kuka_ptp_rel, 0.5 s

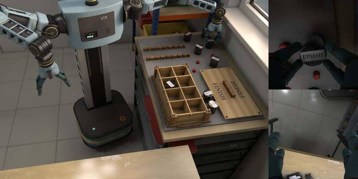R joints -4 122 13 126 -60 78 127, 363 -303 207, 0 0 -100, 0 100 0, 112, tips 19 -66 131, 19 66 131, -19 66 131, -19 -66 131. L joints 73 105 -90 57 -77 78 10, 207 752 67, 0 0 -100, 51 86 0, 39, tips 19 27 131, 19 -28 131, -19 -27 131, -19 28 131. Torso joints 643. Base. Camera 1195 -300 980, -62 30 -72, 42 91 2

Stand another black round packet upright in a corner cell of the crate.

R: PTP_REL {A1 0.04, A2 -0.04, A3 -0.05, A4 0.01, A5 -0.02, A6 0.01, A7 -0.02}
L: PTP_REL {A1 -0.13, A2 0.80, A3 2.90, A4 0.90, A5 -1.56, A6 2.28, A7 0.61}
L: GRIP(22.3)
L: SET_thumb({thumb_x -0.8, thumb_y -6.9, thumb_z -1.8})
L: SET_index({index_x 0.0, index_y 10.5, index_z -1.8})
L: SET_middle({middle_x 0.0, middle_y 11.4, middle_z -2.7})
L: SET_ring({ring_x 0.0, ring_y -10.5, ring_z -1.7})
